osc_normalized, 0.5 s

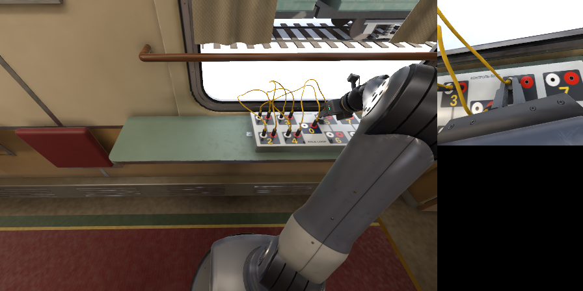R 573 -265 62, 56 9 -82, 18 -98 1, 13. Base. Head 0 50. Camera 19 152 520, 65 0 -76, 0 -100 0

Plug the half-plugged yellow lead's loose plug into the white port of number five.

[-0.006, 0.001, 0.001, 0.000, 0.000, 0.000, 0.50, 0.000, 0.000, 0.000, 0.000, 0.000]
